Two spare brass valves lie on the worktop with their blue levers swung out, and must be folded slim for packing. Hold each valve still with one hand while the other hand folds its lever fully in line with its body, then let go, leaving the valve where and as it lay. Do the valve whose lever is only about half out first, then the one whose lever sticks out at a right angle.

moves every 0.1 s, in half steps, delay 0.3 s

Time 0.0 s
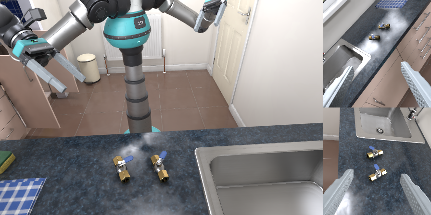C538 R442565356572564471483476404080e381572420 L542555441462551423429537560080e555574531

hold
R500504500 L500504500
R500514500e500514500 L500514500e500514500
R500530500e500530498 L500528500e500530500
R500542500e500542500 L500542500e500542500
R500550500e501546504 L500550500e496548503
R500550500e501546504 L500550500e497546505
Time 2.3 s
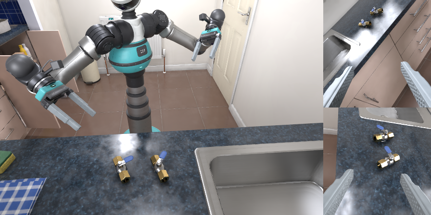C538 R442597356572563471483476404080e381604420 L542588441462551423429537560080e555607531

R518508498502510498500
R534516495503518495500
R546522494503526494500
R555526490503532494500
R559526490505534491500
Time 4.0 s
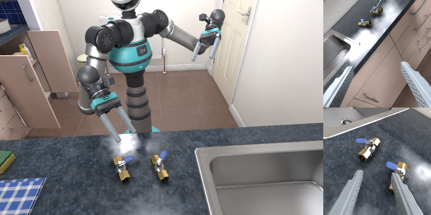C538 R473611351552559438429490431048e421632422 L542588441462552423429537560080e555607531

R546522494503530495500e605494558
R532516496501522496500e577488546
R518510496502514498500e547492530
R508506497
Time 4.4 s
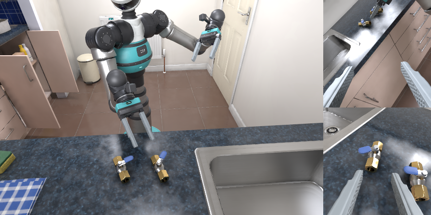C538 R485618349538558428412498452048e450636432 L543588441462552423429537560080e555607531

R502502500500502500500
hold
hold
R503506490e506498501
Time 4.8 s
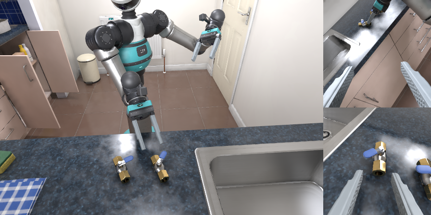C538 R490620348531559425408500462048e461634439 L542588441462552423429537560080e555607531

R505516477e515494504
R509526464500502500500e518492502
R512532458e522492499
R511528464e522490499
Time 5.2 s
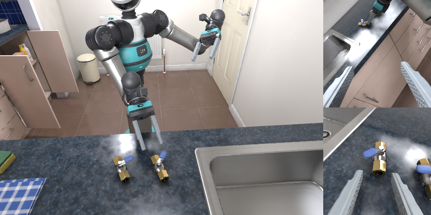C538 R491621348531558425408500462048e462634439 L542588441462551423429537560080e555607531

R507518477e516492502
R503508490
R501504496
hold
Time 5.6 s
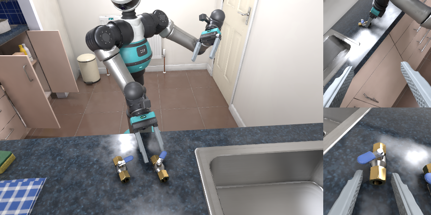C538 R493627340530559425407500463048e466632439 L542588441462551423429537560080e555607531

R500498500498500500460
R500500502498500500460
R500500502500500500460
R500500500500500500466
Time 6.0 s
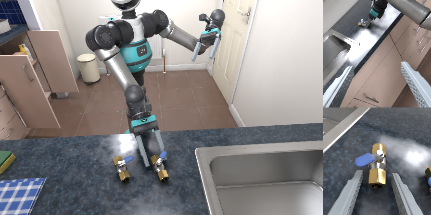C538 R493628338530558425407500463048e467631439 L542588441462551423429537560080e555607531

hold
hold
hold
hold
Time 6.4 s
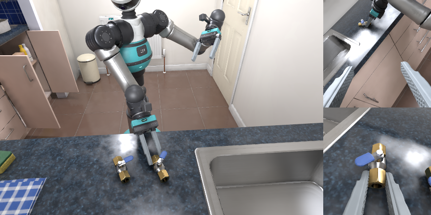C538 R494628339530558424407500463026e467632439 L542588441462551423429537560080e555607531

R500486500 L497502492503498504460
R500472500 L491506481507494507460
R503456506495494507500 L488508469510492511460
R504448514490486514500 L484510460514490514464
R507454519487480520500 L481514450517486520500
R509470521485478522500e479510491 L476516443519484522500
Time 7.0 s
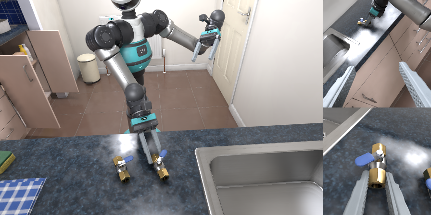C538 R493626338530558424407500463026e468631438 L542588440461552424428535560074e556606530

R509482523483476525500 L476516441521484523500
R509488523483476525500 L476516441521482523500
R509490523483478523500 L476516441519482522500
R509494523483478523500 L475516439519482522500
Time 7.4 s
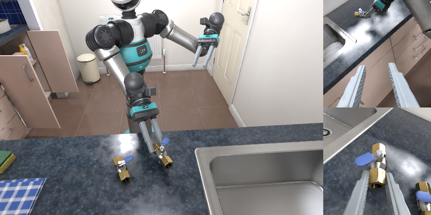C538 R495616342532556424414483452026e467631435 L537591429461556427419516556034e557605520

R509494521485476524500 L475516439521484523500
R509496521485476524500 L476516441521484523500
R509498523483478523500e463512497 L476516441519482524500
R507500523483478523500e461510497 L476514441519482524500
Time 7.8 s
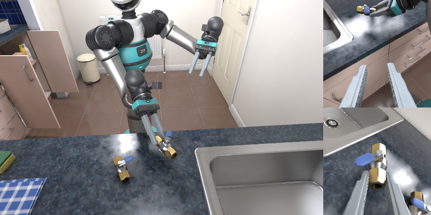C538 R497615347535553423426465443026e461634436 L532595417460561431412496548034e556604506

R507500523485476524500e465508495 L475514439519484522500
R509498523485476524500e467506492 L475514439519484522500
R509498523485478524500 L473516439521482523500
R509500523485478522500 L475514439521482523500
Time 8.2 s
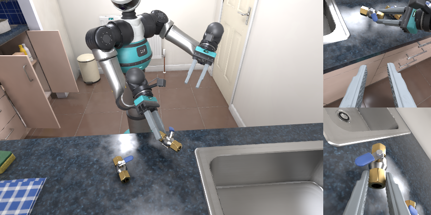C538 R499614352539551423448443436026e454636435 L526599403456564437410470532034e553602493

R509500521485478520500 L475514439519484522500
R506498517486482518500 L476514441519484522500
R504498514490486514500 L479512446517484520500e465484452
R503498510493492509500 L482510454514486516500
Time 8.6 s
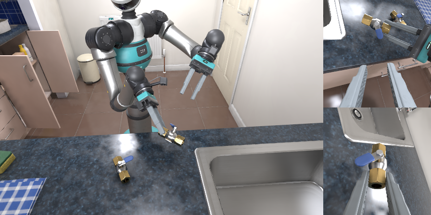C538 R501614357543550425471429436026e447637434 L520602389453567442414451515034e547598481

L485506466510490513500
R500498500500498500500 L491504477507494509500
hold
hold
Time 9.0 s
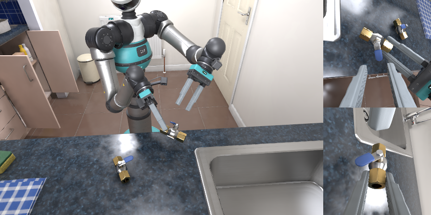C538 R502614360546549426486422439026e443638433 L516605379449567446421439500034e540594470

L500500500
hold
hold
L496504499
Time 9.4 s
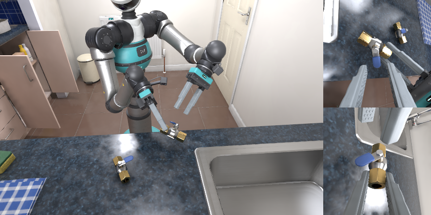C538 R502614360546550426487422439026e443637432 L514606375447567447424435494034e538592468

L491512493500498500500
L484524484
L479530479
L477534477500498500500
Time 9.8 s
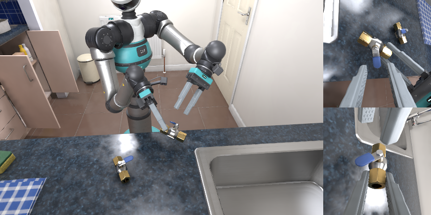C538 R502614360546549426487422439026e443637432 L513606374447567447424435494034e538592468

L477532477
L481524482
L488514489
hold
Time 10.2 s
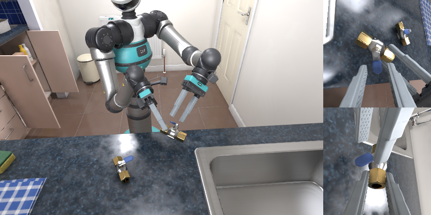C538 R502614360546550426487422439026e443637432 L509612370448567447424435493034e534594466

L500502498
L502500500500500502466
hold
hold
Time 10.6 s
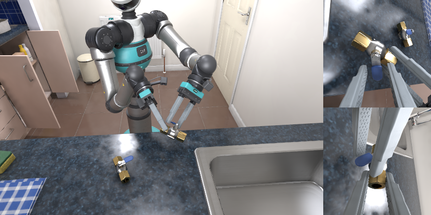C538 R502614360546549426487422439026e443637432 L506616368448567447424435493034e532594464

hold
L500500500
hold
hold
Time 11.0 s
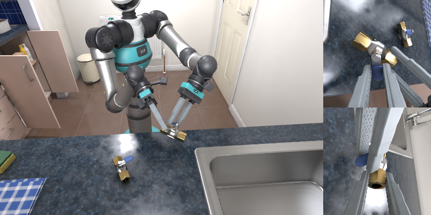C538 R502614360546550426487422439026e443637432 L506616368448566447425435493014e532594464

hold
L498498500503494506500
L498496498508488511500
R500498500498502498500 L496494499513482518500
L494494497515478524500
L494492497516476528500
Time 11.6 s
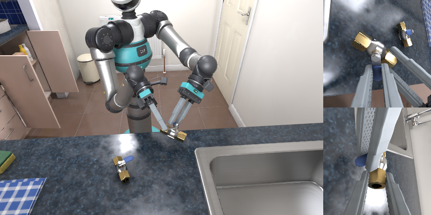C538 R502614360546550427488422439026e443637432 L506616368448566446425434492014e532595464

L494492497518476528500
L494492497518476528500
L494492497516476528500
L495490495516478526500
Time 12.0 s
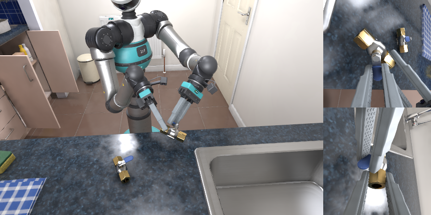C538 R502614360546550426487421439026e443637432 L505615367445564446438425475014e531595464

L495490495516478526500
L495490495516476528500
L497490494516476528500e490510499
L497490494516476526500e488510498
